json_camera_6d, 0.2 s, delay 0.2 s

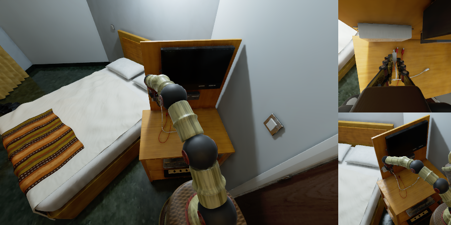R -77 -81 1106, 19 50 85, 97 -21 -10, 12. Base. Camera 1741, 0 -66 -76
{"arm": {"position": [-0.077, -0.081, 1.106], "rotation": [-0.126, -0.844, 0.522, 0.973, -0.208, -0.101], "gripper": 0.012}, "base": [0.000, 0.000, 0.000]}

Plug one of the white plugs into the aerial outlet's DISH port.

{"arm": {"position": [-0.077, -0.086, 1.108], "rotation": [-0.135, -0.849, 0.511, 0.972, -0.213, -0.098], "gripper": 0.000}, "base": [0.000, 0.000, 0.000]}
